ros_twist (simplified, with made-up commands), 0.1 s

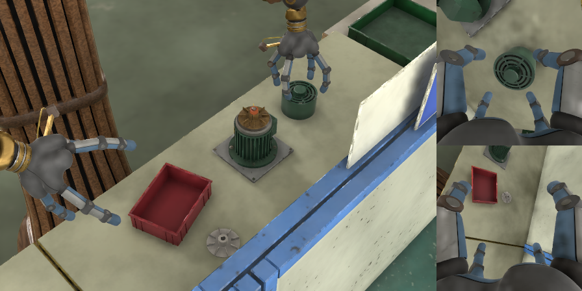R 577 28 378, 1 68 -74, 100 1 2, 195, tips 0 -110 179, 109 0 179, 0 109 179, -109 0 179. L 241 727 100, 34 -6 -94, -78 -58 -24, 136, tips 0 78 179, 78 0 179, 0 -78 179, -78 0 179. Camera 1394 -24 1356, -61 25 -75, 40 91 -3

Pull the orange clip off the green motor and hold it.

right_twist: {linear: {x: 0.000, y: 0.000, z: 0.000}, angular: {x: 0.00, y: 0.00, z: 0.00}}
right_gripper: {position: 0.195}
right_thumb: {thumb_x: 0.000, thumb_y: 0.000, thumb_z: 0.000}
right_index: {index_x: 0.000, index_y: 0.000, index_z: 0.000}
right_middle: {middle_x: 0.000, middle_y: 0.000, middle_z: 0.000}
right_ring: {ring_x: 0.000, ring_y: 0.000, ring_z: 0.000}
left_twist: {linear: {x: 0.000, y: -0.006, z: 0.227}, angular: {x: 0.02, y: 0.10, z: 0.01}}
left_gripper: {position: 0.128}
left_thumb: {thumb_x: 0.000, thumb_y: -0.046, thumb_z: 0.000}
left_index: {index_x: -0.047, index_y: 0.000, index_z: 0.000}
left_middle: {middle_x: 0.000, middle_y: 0.040, middle_z: 0.000}
left_ring: {ring_x: 0.045, ring_y: 0.000, ring_z: 0.000}
